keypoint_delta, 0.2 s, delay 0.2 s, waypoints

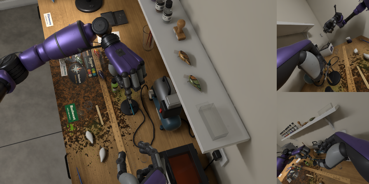R -4 1077 377, -32 42 85, 93 -1 36, 50, tips 26 43 218, 42 120 220, 11 121 220, -17 71 116, -37 68 105. L -25 1240 717, 23 85 -48, -54 52 66, 0, tips 37 -77 140, 30 -82 217, 10 -76 130, -17 -71 116, -39 -68 104. Camera 1366, 1 86 51, 100 -1 0

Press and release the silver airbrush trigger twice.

R500499501504501500496502497t500500500i500500500m500499500r500500500l500500499 L449442485502500502502500502t500499500i500498500m500500500r500501500l500500500
